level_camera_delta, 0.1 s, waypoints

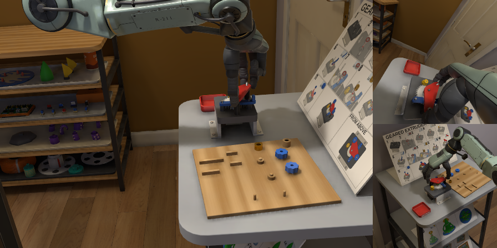R 102 375 899, 0 100 0, 41 0 91, 88, tips 19 3 149, 31 112 150, 8 110 149, -13 49 72. Camera 483, -3 45 89, 100 7 0

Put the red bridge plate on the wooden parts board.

R500487500500501500486t501511501i499496500m500494500r500502495
